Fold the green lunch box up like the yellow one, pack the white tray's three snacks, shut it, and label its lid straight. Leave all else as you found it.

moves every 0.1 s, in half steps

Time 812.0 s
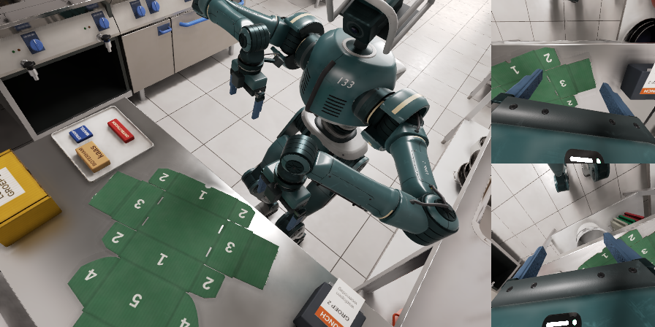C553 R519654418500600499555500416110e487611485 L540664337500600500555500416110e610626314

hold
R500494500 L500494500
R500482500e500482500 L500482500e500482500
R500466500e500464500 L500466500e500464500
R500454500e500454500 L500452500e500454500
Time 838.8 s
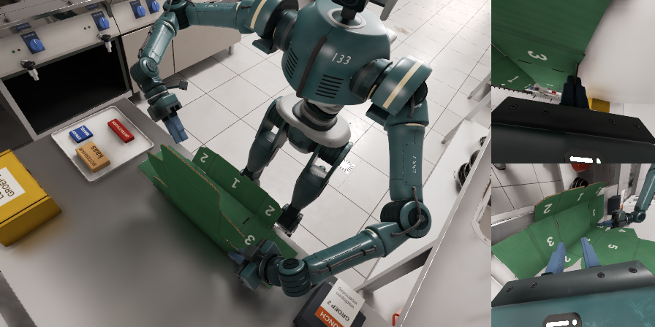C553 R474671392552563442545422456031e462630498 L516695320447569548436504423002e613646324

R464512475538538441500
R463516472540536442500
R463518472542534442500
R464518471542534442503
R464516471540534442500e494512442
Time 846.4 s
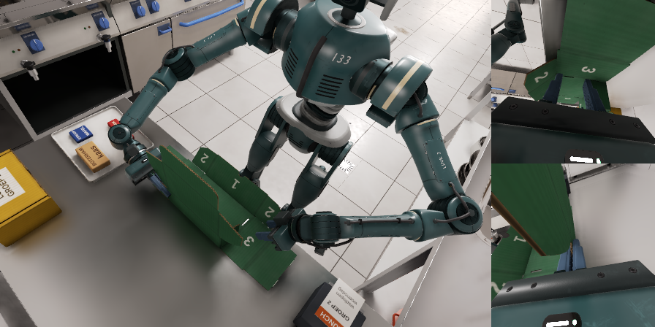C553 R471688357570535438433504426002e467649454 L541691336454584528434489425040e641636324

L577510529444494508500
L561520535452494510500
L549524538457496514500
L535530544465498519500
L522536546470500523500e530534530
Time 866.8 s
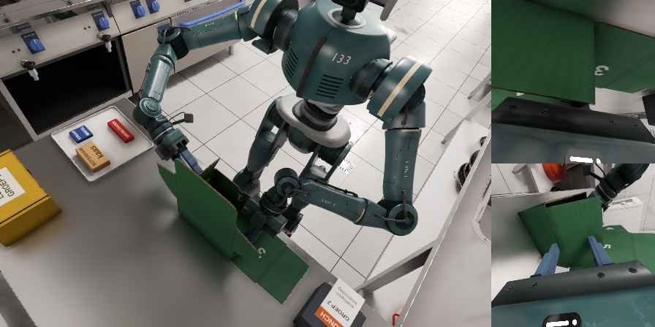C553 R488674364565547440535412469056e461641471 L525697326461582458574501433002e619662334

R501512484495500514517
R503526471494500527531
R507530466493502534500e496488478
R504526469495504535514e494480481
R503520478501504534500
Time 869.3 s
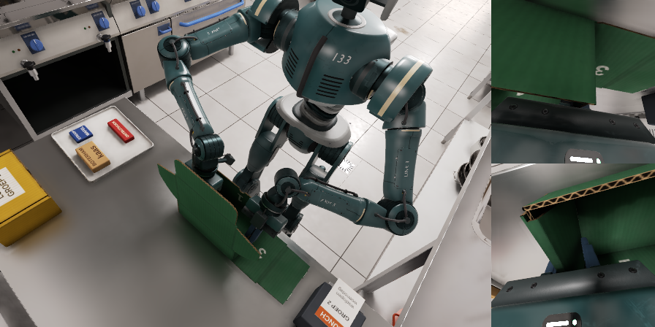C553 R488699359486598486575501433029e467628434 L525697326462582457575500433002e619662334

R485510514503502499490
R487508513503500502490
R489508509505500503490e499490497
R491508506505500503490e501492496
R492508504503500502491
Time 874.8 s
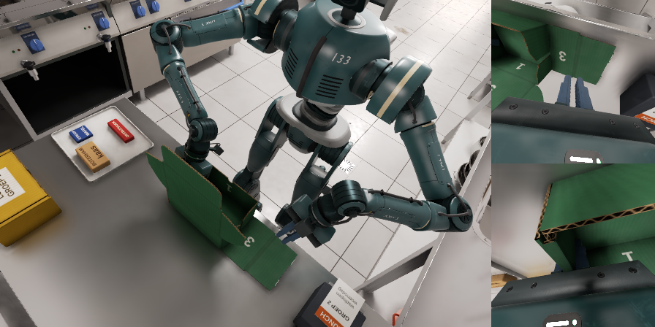C553 R474698369473591469575500434009e461625448 L548677322454589501563533430006e643647329

R440500556e481494570 L500518468559514514500
R441500554e484490569 L452540503562510516495
R438502555e488488567 L436558519557508512500
R443500551e493492560 L449566514546506510500
R463498533495502497500e496496548 L475578505530502506500
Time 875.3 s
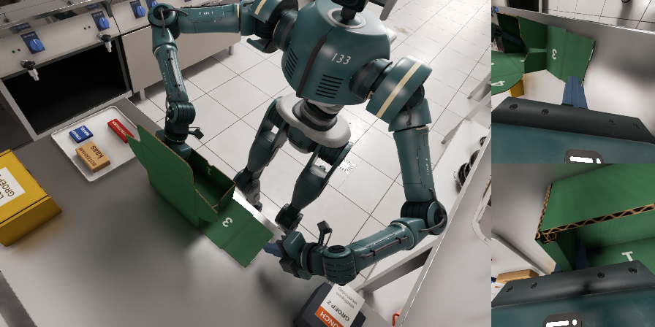C553 R459698383473591469575500433009e457622466 L537689321447571546552570451000e634655331

R487498513491502492500e498498530 L493586500515500503500
R499500502491500489500 L489558509504500501500
R500500500492500490500 L476522520
R499500502495500494500 L469502527
L469496527500500500510
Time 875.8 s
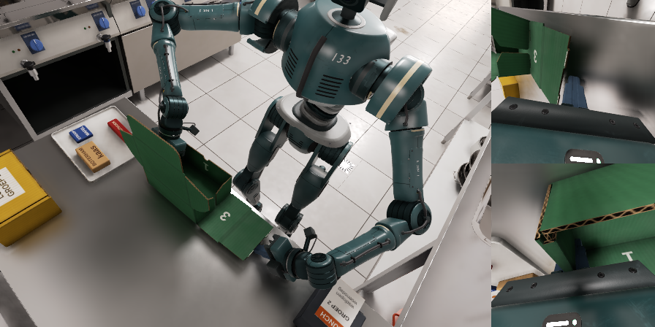C553 R458698384480591463574490434009e457622473 L532699326447569548552572454000e628661334

R501500498502500504500 L478474519507500507508
R501500498507500507500 L488450511511500515522
R506500495509500508500 L489448512513500516500
R504500498508500510500 L488458511513500513533
R501500498505500506500 L488468511511500512500
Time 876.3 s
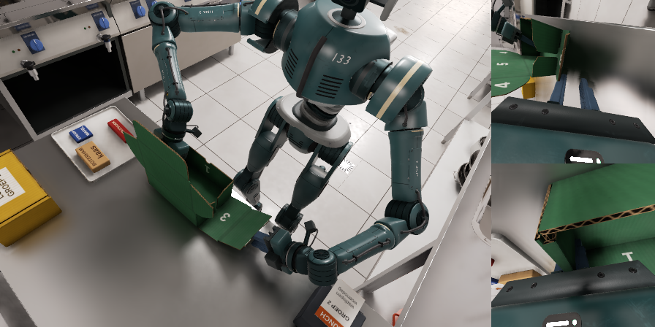C553 R459698383474591469574498433009e457622469 L528689329439558555543582462030e628662335

L488474511508500510533
L483478515509500508500
L479480517509500508533
L475482522506500509500
L472482527507500507526
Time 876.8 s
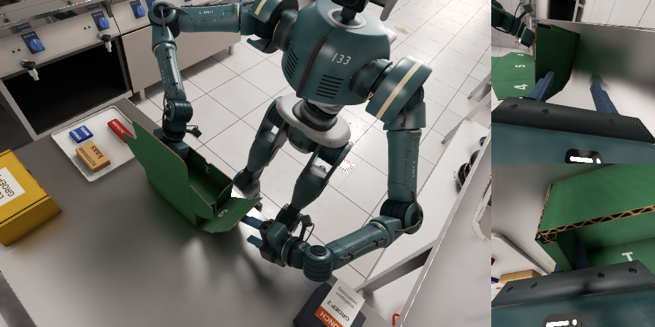C553 R459698383474591469574499433009e457622468 L523683333435549558536587467075e625664336

R500500500501500503500 L465480534
L457478538
L452478542499500502500
L451482544499500502486
L451482544
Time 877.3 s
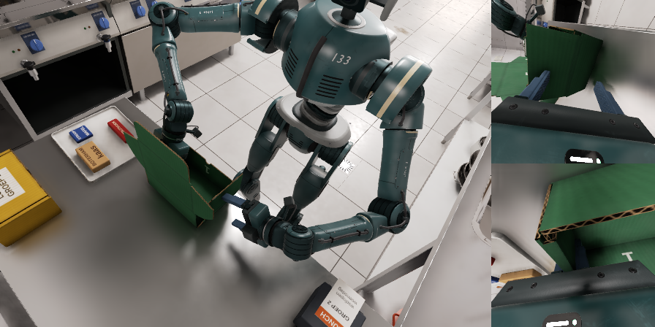C553 R459698383473591470574500433009e457622468 L511678344434547559535588468080e618665337

L453482543500500500471
L455482542
R500500500500500500500 L458484537
L474490524
hold
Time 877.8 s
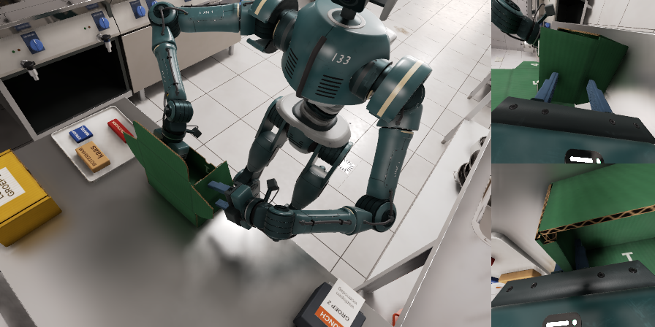C553 R459698383474591469575499433009e457622468 L502674353434547559535588468056e609666338

hold
hold
L486510503486500503517
L475520505472498505531
L471524507465498505500
L475522505464496502516
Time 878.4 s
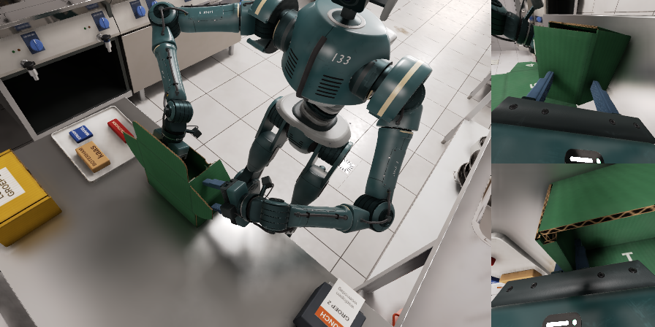C553 R458699383473591470574500433009e457622468 L498677353432554550533583455076e607666338

L481518504465494495500
L486516503466492489500
L489514502467492487500
L491514503469490486496
L494514505468490483500
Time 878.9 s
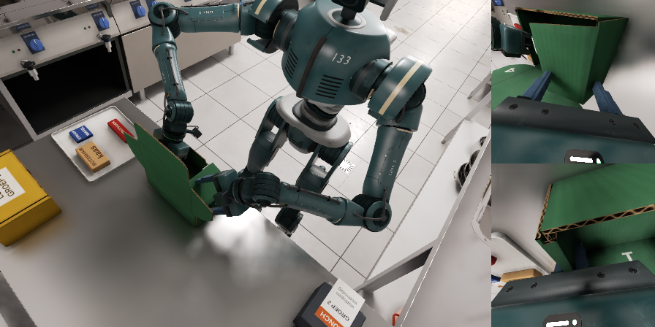C553 R458699383472592471574501433009e457622468 L494681354435572526543562434079e602662336

L495514507469488481496
L497516508473488479500
L499518509476488479494
R502498497 L503520507477488477500e455482505
L503522507478488475490e454482507
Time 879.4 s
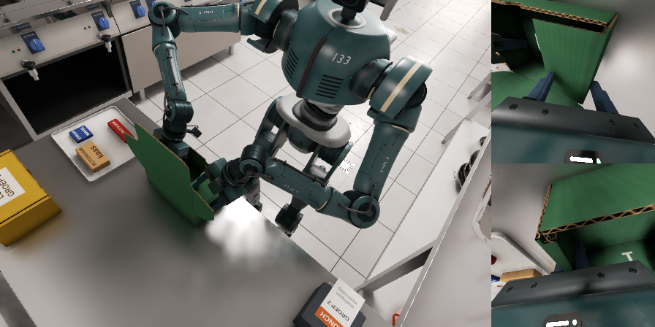C553 R458699384473592471575501434009e457622468 L494685355449586498560534427070e592658337

L505524506479486474500
L507526507482486473484
L511532505485488473500
L514538505489490473488
L512546503501494474500
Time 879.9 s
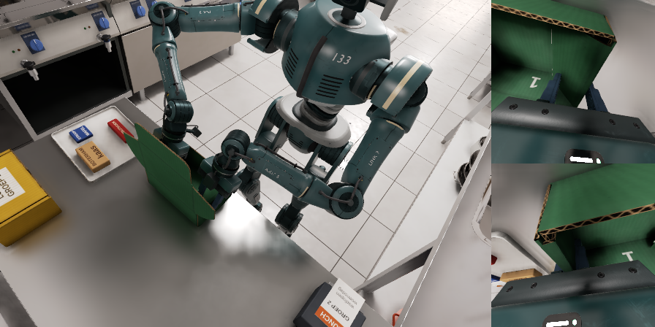C553 R458699384473592471575501434009e457622468 L497691354472593476574504433043e581655340

L509546501513498475492
L507542497517500478500
L503538499516500484494
L504526498510500490500
L504514501503500495490
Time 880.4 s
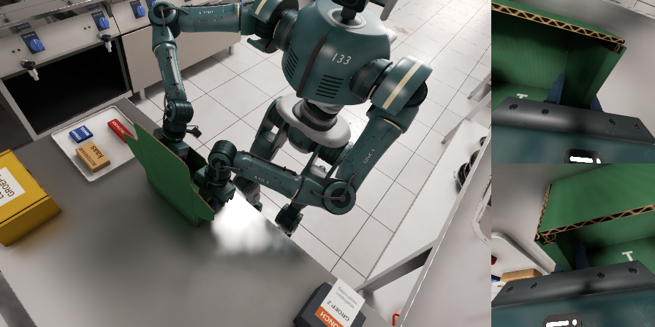C553 R458699384472591471574501433009e457622468 L498698353487598484575499433032e577655343

L509508494502500497490
L514506490501500496490
L513506492498500496490
L509504494498500496490
L507504497499500494490
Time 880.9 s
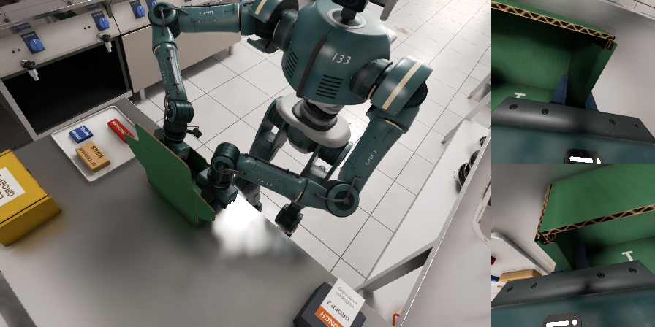C553 R459699383473591470575501433009e457622468 L500698351486598486575501434020e579656341

L504504498499500494490
L503504499498500496492
L503504499498500496493
L502506501499500497495
L501504503499500497495
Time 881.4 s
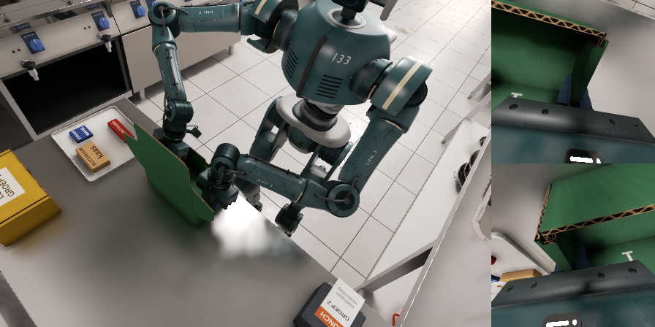C553 R458699383473591470574501433009e457622468 L500698351487598485575500434009e579655341

L501504503498500499497
L498506499489500505500
L495508497478500514500
L495518494473500518508
L495528494473500515500
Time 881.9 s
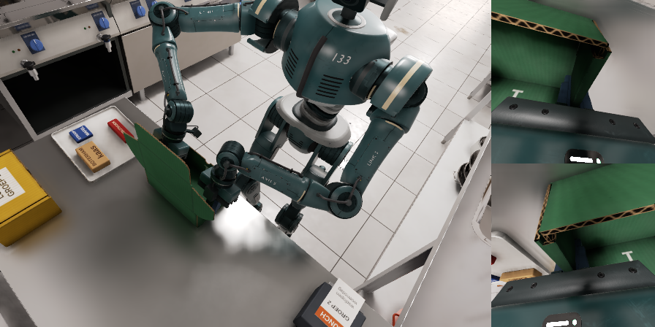C553 R458699384473591470575501433009e457622468 L499698350478594475575499434010e582657341

L498530496483498508500e506508502
L502530501
L502532501
hold
hold
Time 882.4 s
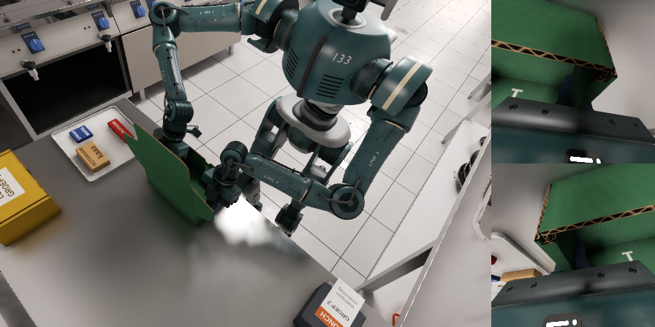C553 R458699384472591471574501433009e457622468 L499699349474592470575499434010e583657340

L503534502495498497510
L503540502495498497508
L503544502
L502544501
L503544499
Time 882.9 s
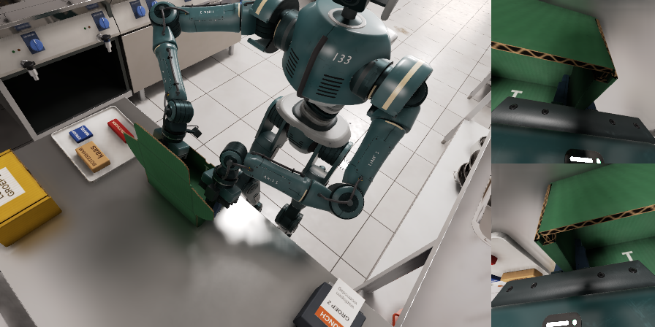C553 R458699384472591471574501433009e457622468 L499700350475592471575499433018e583657340

L503542499
L503526499
L501510498493498500508
L500494500
L500482500
